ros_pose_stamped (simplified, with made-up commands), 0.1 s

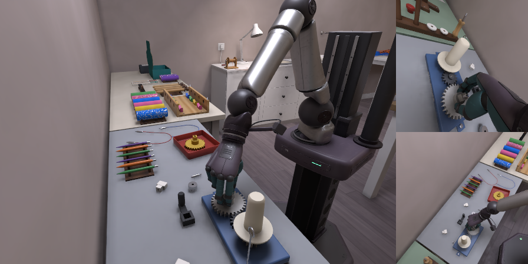R 544 55 46, 0 1 -100, 90 44 0, 22, tips 15 29 124, 24 66 125, 6 65 125, -10 43 56, -22 42 51. Camera 858 360 435, -53 -73 -43, -81 59 -1
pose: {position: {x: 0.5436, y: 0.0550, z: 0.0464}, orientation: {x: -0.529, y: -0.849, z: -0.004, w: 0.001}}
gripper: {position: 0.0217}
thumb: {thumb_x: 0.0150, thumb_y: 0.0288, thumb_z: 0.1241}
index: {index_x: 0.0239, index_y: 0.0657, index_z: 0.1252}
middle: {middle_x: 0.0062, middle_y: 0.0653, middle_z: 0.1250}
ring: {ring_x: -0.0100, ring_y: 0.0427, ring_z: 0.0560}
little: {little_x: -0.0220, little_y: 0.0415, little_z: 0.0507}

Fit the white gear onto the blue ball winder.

pose: {position: {x: 0.5434, y: 0.0553, z: 0.0463}, orientation: {x: -0.529, y: -0.849, z: -0.003, w: 0.001}}
gripper: {position: 0.0070}
thumb: {thumb_x: 0.0161, thumb_y: 0.0433, thumb_z: 0.1202}
index: {index_x: 0.0227, index_y: 0.0575, index_z: 0.1228}
middle: {middle_x: 0.0061, middle_y: 0.0584, middle_z: 0.1225}
ring: {ring_x: -0.0101, ring_y: 0.0429, ring_z: 0.0558}
little: {little_x: -0.0217, little_y: 0.0415, little_z: 0.0506}
